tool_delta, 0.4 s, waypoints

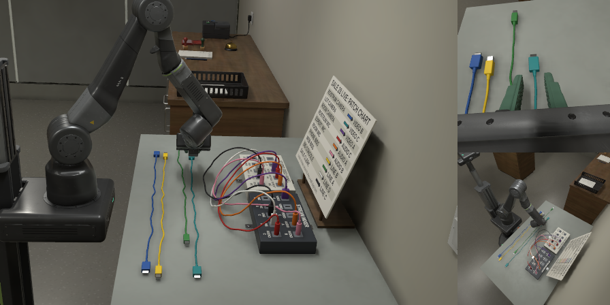R -82 741 1732, -7 62 78, 100 0 8, 30. Base. Camera 1664, 2 39 92, 100 -6 0

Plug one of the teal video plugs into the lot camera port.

R500500571501500500500 B500500500
